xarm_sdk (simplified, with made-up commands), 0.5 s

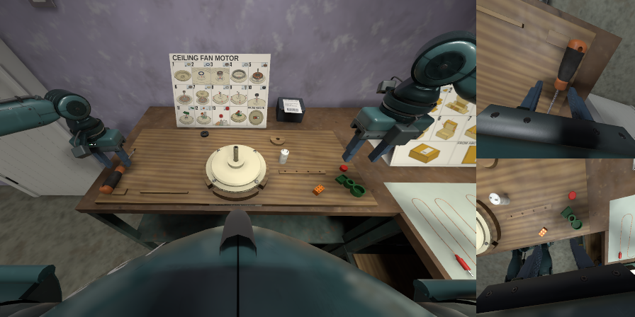R 370 -300 179, 0 0 -100, -1 -100 0, 55. L 447 396 62, -1 0 -100, -10 99 0, 49. Base. Head 0 48. Camera 107 0 463, 67 0 -74, 0 -100 0
right.set_servo_cartesian([370.4, -299.6, 178.7, 180.0, -0.2, -0.4])
right.set_gripper_position(424)
left.set_servo_cartesian([446.6, 396.2, 62.4, 179.8, -0.4, -174.1])
left.set_gripper_position(381)
base.move(0.0, 0.0, 0.0)
head.move(0.0, 48.1)

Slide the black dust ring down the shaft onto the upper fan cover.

right.set_servo_cartesian([370.9, -299.8, 178.3, 180.0, -0.1, -0.4])
left.set_servo_cartesian([508.5, 320.3, 71.4, 179.8, -2.3, -125.6])
head.move(-0.1, 48.0)
